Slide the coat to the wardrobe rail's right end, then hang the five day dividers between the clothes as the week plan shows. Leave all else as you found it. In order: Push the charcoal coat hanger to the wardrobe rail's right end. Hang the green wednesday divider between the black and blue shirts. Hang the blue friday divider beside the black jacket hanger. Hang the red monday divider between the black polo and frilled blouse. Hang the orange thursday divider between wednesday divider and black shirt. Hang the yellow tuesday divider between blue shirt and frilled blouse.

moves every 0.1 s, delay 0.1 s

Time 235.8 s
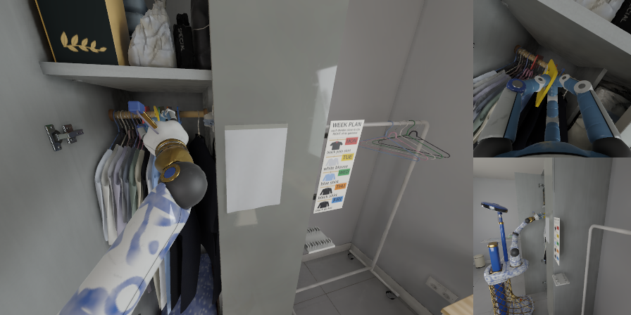C519 R448515362459469586590500543000t500489646i505504645m495504646e452589250 E476519

R464503528502513501500
R475502521502510501500
R485502513502506500500
R494501507501503500500
R498500503
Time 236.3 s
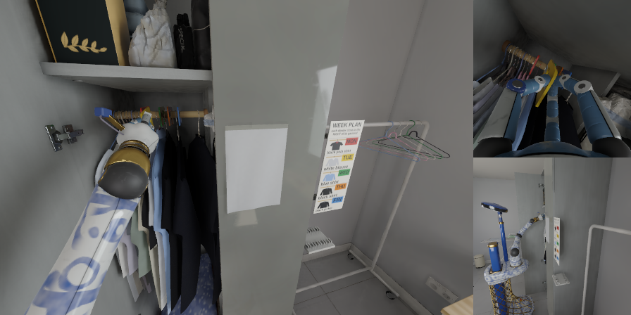C519 R434516373474466591596499527000t500489646i505504645m495504646e449594257 E476519

R500499501500501500500
hold
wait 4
R501500500
hold
hold
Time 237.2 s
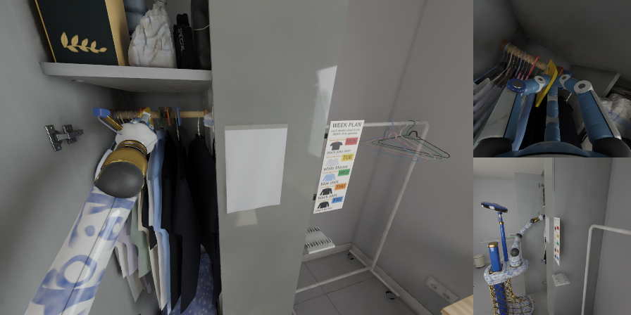C519 R434516373475466591597500526000t500489646i505504645m495504646e449593257 E476519

hold
R498497502503500501500
R495493506507499502500
R492489513509499503500
R491485519509499503500
R491483527506500502500
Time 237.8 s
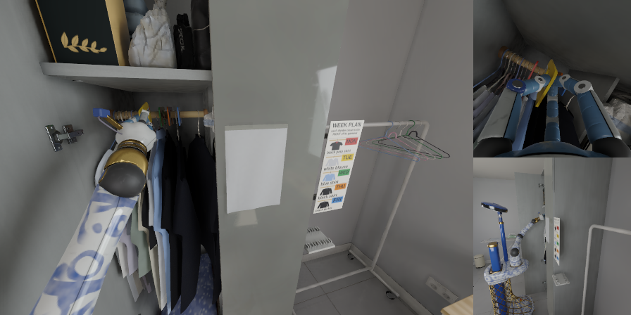C519 R432512377476457587596500527000t500489646i505504645m495504646e447596266 E476519

R491483533
R491485534
R492488533e511487534
R492490533e513487534
R492492533e516484530
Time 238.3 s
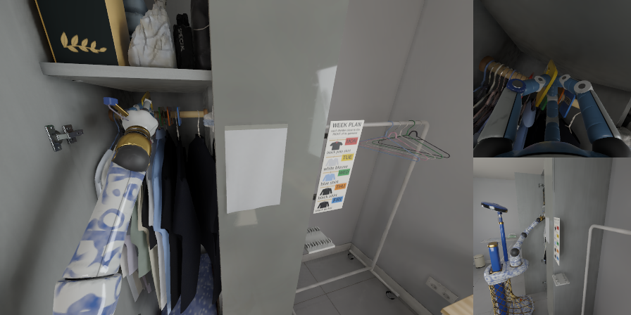C519 R427504395477453585596501526000t500489646i505504645m495504646e453587283 E476519

R494495526499499499500
R495499518498500499500
R497505512495500498500
R498510509492500498500
R498512507489500497500
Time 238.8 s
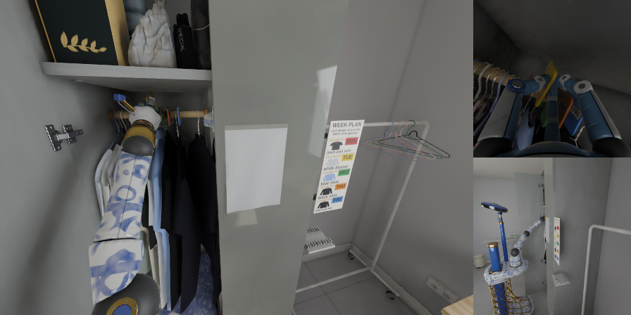C519 R424505406476459588596500527000t500489646i505504645m495504646e458582290 E476519

R498513506486500496500
R500512505485500495500
R501509504487500496500
R500505502492500498500
R500502501
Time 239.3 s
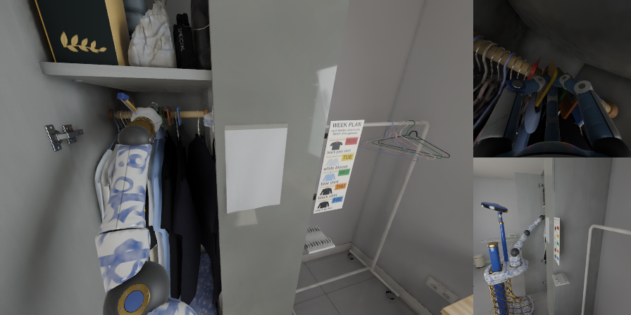C519 R423511409474481595596500527000t500489646i505504645m495504646e462578294 E476519

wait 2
Rt500517490i480488485m520488484
Rt500506497i493496496m507496496
Rt500499500i501500500m499500500
Rt500499500i501500500m499500500
Rt500499500i501501500m499501500
